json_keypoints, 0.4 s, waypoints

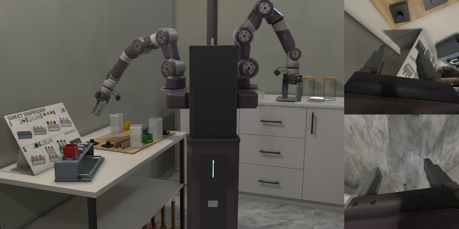R 54 -417 299, 0 0 -100, 92 40 0, 94. L 214 634 196, -22 44 -87, -90 -45 0, 68. Base. Camera -1931 139 592, 98 3 -19, 3 -100 -1
{"right": {"points": [54.2, -416.9, 418.5, 1.7, -439.5, 298.6, 106.2, -394.0, 298.4]}, "left": {"points": [240.5, 581.3, 300.9, 175.2, 614.5, 196.2, 253.7, 653.7, 196.4]}, "base": [0.0, 0.0, 0.000]}

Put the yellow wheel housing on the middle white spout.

{"right": {"points": [54.3, -417.0, 418.5, 1.8, -439.6, 298.5, 106.4, -394.1, 298.4]}, "left": {"points": [368.5, 543.6, 296.2, 320.5, 598.2, 191.2, 408.0, 605.3, 191.5]}, "base": [0.1, 0.0, 0.000]}
